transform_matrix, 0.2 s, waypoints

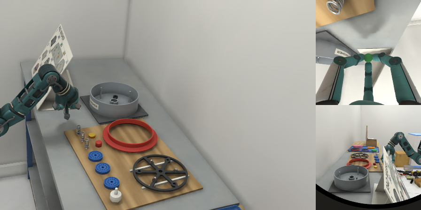R 414 113 102, 15 64 -75, -79 53 30, 17, tips 0 -19 152, 16 9 152, -10 6 149. Base. Camera 108 -1301 945, 40 78 -49, 91 -39 13
matrix: -0.594 -0.790 0.148 0.414 -0.552 0.535 0.640 0.113 -0.585 0.299 -0.754 0.102; gripper: 0.017; thumb: 0.000 -0.019 0.152; index: 0.016 0.009 0.152; middle: -0.010 0.006 0.149
base: 0.000 0.000 0.000

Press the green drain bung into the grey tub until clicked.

matrix: -0.531 -0.842 0.096 0.431 -0.741 0.516 0.431 0.102 -0.412 0.157 -0.897 0.106; gripper: 0.002; thumb: 0.000 -0.012 0.149; index: 0.008 0.003 0.148; middle: -0.007 0.004 0.147
